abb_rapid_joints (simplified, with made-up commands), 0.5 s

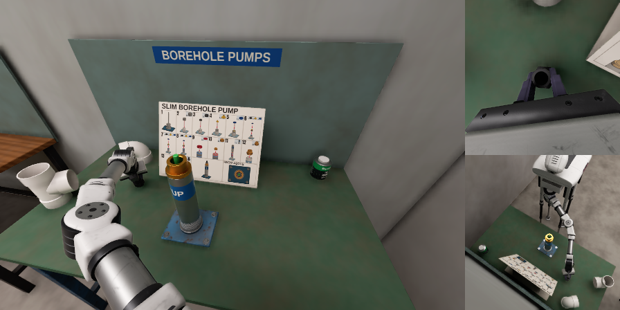R joints -63 91 111 44 84 48 -19, 844 527 50, 41 29 -86, 57 -82 0, 29. Torso joints 686. Base. Head 5 36. Camera 257 8 646, 80 7 -59, 9 -100 0
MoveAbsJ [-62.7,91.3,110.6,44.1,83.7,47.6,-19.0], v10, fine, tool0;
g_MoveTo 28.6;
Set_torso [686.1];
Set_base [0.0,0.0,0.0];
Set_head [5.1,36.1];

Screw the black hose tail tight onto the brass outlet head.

MoveAbsJ [-67.1,95.6,111.3,53.6,84.9,48.1,-24.3], v80, fine, tool0;
g_MoveTo 19.1;
Set_base [0.0,0.1,0.0];
